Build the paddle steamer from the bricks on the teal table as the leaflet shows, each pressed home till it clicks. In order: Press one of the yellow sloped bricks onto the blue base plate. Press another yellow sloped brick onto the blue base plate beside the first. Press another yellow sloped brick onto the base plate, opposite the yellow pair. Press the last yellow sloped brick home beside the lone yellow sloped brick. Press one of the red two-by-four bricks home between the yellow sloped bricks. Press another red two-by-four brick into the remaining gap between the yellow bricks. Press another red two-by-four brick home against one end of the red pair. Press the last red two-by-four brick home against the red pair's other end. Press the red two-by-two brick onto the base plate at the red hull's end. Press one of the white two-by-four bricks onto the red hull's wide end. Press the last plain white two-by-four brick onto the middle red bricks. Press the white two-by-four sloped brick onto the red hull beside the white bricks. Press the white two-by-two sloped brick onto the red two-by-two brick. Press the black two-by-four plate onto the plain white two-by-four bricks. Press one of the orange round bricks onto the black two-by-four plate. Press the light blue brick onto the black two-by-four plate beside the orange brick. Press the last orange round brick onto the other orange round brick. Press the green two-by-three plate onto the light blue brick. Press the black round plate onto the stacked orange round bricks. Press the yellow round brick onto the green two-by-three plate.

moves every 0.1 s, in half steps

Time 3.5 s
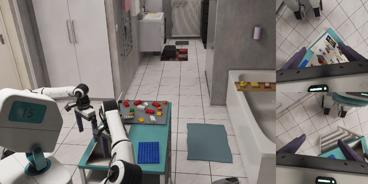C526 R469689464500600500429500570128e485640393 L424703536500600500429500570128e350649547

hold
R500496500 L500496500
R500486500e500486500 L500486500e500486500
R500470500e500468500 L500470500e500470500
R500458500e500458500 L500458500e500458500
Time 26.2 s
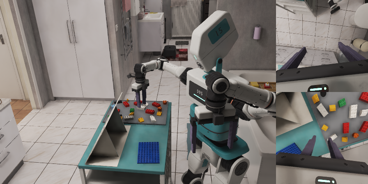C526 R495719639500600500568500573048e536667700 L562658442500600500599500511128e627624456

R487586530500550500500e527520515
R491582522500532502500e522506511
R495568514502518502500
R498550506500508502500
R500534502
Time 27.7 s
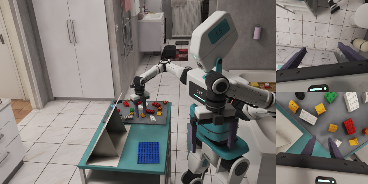C526 R493742647500600500587500549048e543670703 L561658442500600500599500511128e627624456

R509502538500506500500
R508502542500508500500
R508504542500508500500
R509508540500508500500e538522507
R509512536502506500500e532522505
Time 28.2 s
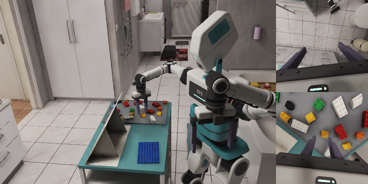C526 R495743658500600500590500543048e554676706 L562658442500600500599500511128e627624456

R505520522
R502526508
R500530500500500500500
R500528500500500500460
R500520500500500500460
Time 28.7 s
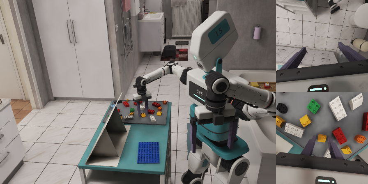C526 R496750661500600500591500542048e556676706 L561658442500600500599500511128e627624456

R498510500500500500460
hold
hold
R502500500500500500469
hold
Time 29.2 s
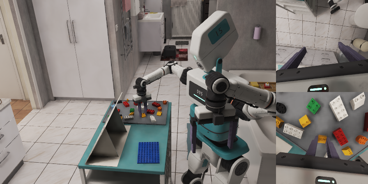C526 R496751661500600500591500542031e556676706 L561658442500600500599500511128e627624456

hold
hold
R500488496
R500478492500496500500
R505472478500488500500
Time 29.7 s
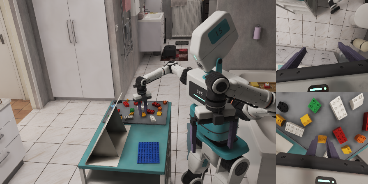C526 R496748660500600500590500544031e555676706 L561658442500600500599500511128e627624456

R507470460500478500500
R512474440500462500500
R515482424500450500500
R517488419500440500500
R519494419498436498500
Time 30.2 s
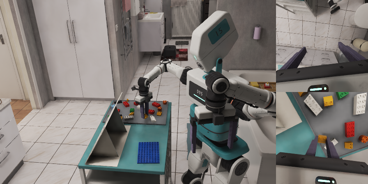C526 R500742641499600501562499578031e544670703 L561658442500600500599500511128e627624456

R517498421498434498500
R517500423498432500500
R515502426498432500500
R515502428498434500500
R515500430498434500500e438468448
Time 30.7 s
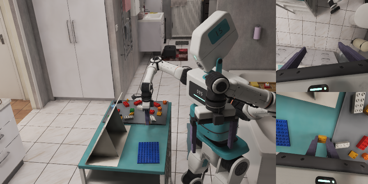C526 R504743621500600501503499600031e525662693 L561658442500600500599500511128e627624456

R515500430498434500500
R513500430498434498500
R515502430500434498500
R515502430498434500500
R515500430498434500500e456480432
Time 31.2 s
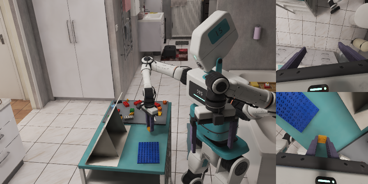C526 R508743602500600501443500582031e509655675 L561658442500600500599500511128e627624456

R515500428498434500500e459480424
R515500424498434500500e461488417
R517504421498434500500e465490413
R517506419498434500500
R515506422500440500500
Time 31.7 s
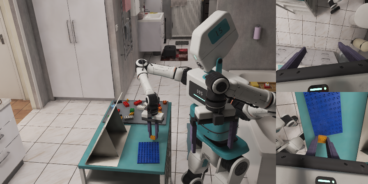C526 R512744582500600500408500538031e498651652 L561658442500600500599500511128e627624456

R515506428500450500500
R512510440498462500500
R510512456498474500500
R505512472498484500500
R503510482498492500500
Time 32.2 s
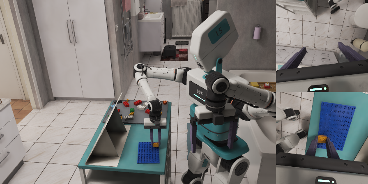C526 R515747567500600500400500506031e495653636 L561658442500600500599500511128e627624456

R502510492
R500508496500498500500
hold
hold
hold
R502504500
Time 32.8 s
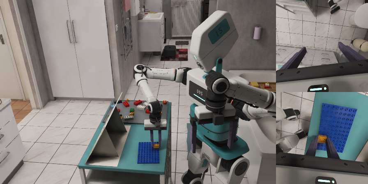C526 R515748567500600500400500504031e495654634 L561658442500600500599500511128e627624456

R502508498
R500510498
R500508500
R500508500
R502510500
